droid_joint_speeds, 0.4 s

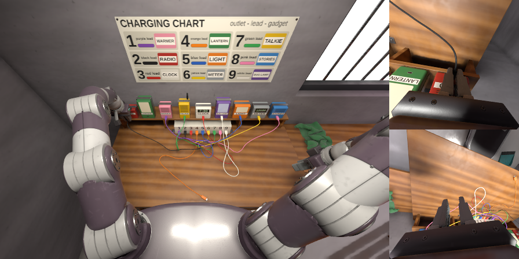R joints 56 22 3 123 30 39 -109, 295 -419 1028, 23 21 -95, -48 87 7, 25. L joints 20 51 18 58 9 39 -27, 613 370 957, 29 0 -96, 0 100 0, 11. Torso joints 753. Base. Head 0 52. Camera 14 -1 1622, 62 0 -79, 0 -100 0

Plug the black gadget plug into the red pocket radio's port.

[0.00, 0.00, 0.00, 0.00, 0.00, 0.00, 0.00, 0.74, 0.00, 0.04, -0.03, -0.05, -0.01, 0.03, 0.01, 1.00, 0.000, 0.000, 0.000, 0.000, 0.00, 0.00]
